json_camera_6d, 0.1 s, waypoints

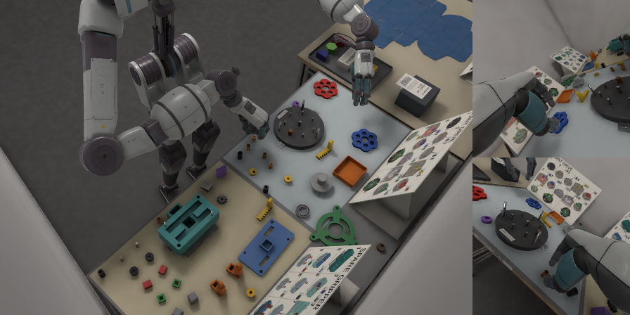R 64 -86 1685, 1 57 82, 88 39 -28, 13, tips 22 35 153, 23 81 155, 9 55 92. L 433 -213 1697, -4 88 47, 0 -47 88, 30, tips 21 -33 153, 30 -83 155, 6 -83 155. Base. Camera 2249, 3 -56 -83
{"right": {"position": [0.064, -0.086, 1.685], "rotation": [0.483, -0.723, 0.495, 0.876, 0.394, -0.280], "gripper": 0.013, "thumb": [0.022, 0.035, 0.153], "index": [0.023, 0.081, 0.155], "middle": [0.009, 0.055, 0.092]}, "left": {"position": [0.433, -0.213, 1.697], "rotation": [-0.999, -0.031, -0.017, 0.000, -0.467, 0.884], "gripper": 0.030, "thumb": [0.021, -0.033, 0.153], "index": [0.030, -0.083, 0.155], "middle": [0.006, -0.083, 0.155]}, "base": [0.000, 0.000, 0.000]}

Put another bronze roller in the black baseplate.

{"right": {"position": [0.065, -0.080, 1.697], "rotation": [0.473, -0.729, 0.495, 0.881, 0.383, -0.278], "gripper": 0.013, "thumb": [0.022, 0.035, 0.153], "index": [0.023, 0.081, 0.155], "middle": [0.009, 0.055, 0.091]}, "left": {"position": [0.433, -0.213, 1.697], "rotation": [-0.999, -0.031, -0.017, 0.000, -0.467, 0.884], "gripper": 0.030, "thumb": [0.021, -0.032, 0.153], "index": [0.030, -0.084, 0.155], "middle": [0.006, -0.082, 0.154]}, "base": [0.000, 0.000, 0.000]}
